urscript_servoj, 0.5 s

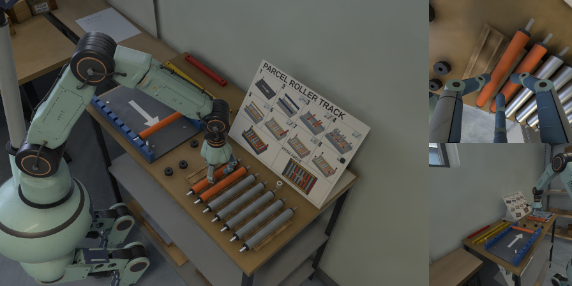R joints 24 19 99 7 51 47, 435 -196 53, 1 1 -100, 25 -97 -1, 41, tips 0 -28 147, 25 14 146, -25 14 147. Torso joints 138. Base. Camera 83 -930 1108, 28 60 -75, 90 -43 0
servoj([0.4271, 0.3270, 1.7347, 0.1246, 0.8959, 0.8180])
rq_move(182)
set_thumb([0.000, -0.028, 0.147])
set_index([0.025, 0.014, 0.146])
set_middle([-0.025, 0.014, 0.147])
set_torso([0.138])
set_base([0.000, 0.000, 0.0000])

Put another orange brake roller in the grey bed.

servoj([0.4252, 0.3675, 1.7583, 0.1311, 0.8319, 0.8095])
rq_move(181)
set_index([0.025, 0.014, 0.147])
